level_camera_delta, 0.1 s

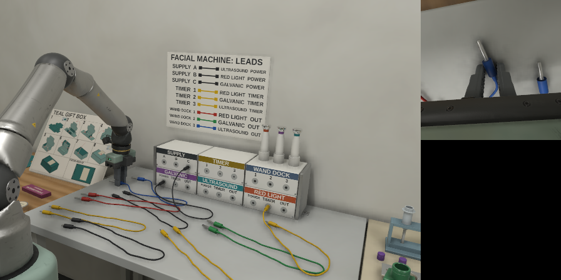R -321 496 1248, -5 100 4, 51 -1 86, 18. Base. Camera 509, 1 25 97, 100 -4 0

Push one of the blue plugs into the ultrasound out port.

R501499500508500513499 B500500500
